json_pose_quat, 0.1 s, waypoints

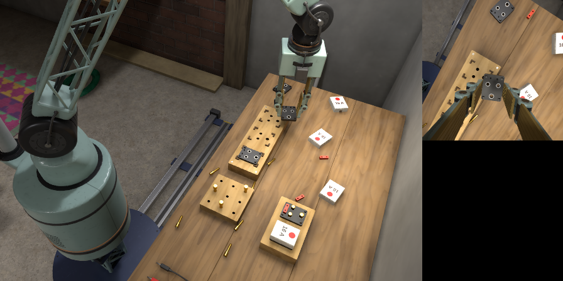R 521 -520 109, 1 0 -100, 39 -92 1, 49. Base. Camera -320 -694 886, 58 32 -75, 49 -87 0
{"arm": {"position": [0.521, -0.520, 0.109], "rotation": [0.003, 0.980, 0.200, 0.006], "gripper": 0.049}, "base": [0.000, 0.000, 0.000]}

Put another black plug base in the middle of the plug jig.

{"arm": {"position": [0.483, -0.501, 0.107], "rotation": [-0.001, 0.906, 0.423, 0.001], "gripper": 0.039}}
